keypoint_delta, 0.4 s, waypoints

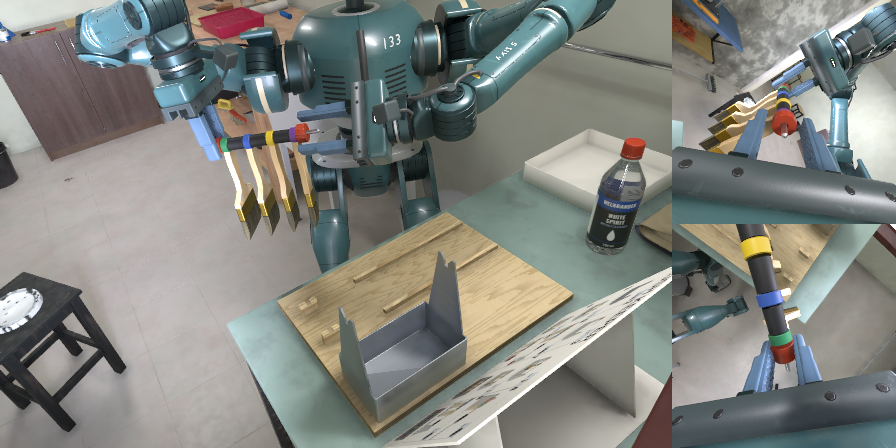R -228 319 644, 13 99 -5, -17 -2 -98, 23. L -81 299 618, -98 10 17, 5 -69 72, 40. Base. Camera 1433, -8 61 79, 99 13 0

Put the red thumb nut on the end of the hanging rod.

R499499500498500478506501523 L500499501491484459510520540 B500500500
